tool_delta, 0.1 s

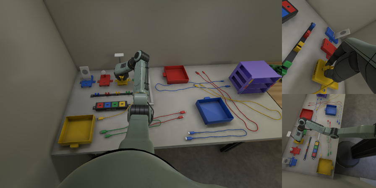R -137 672 673, -8 97 24, -99 -10 9, 0, tips 16 43 149, 22 69 151, 8 54 76, -14 52 67. Base. Head -17 51. Camera 721, 0 78 62, 100 0 0

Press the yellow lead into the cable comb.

R504497512501500501501t506524491i504474490m500500500r500500500 B500500500 E501500
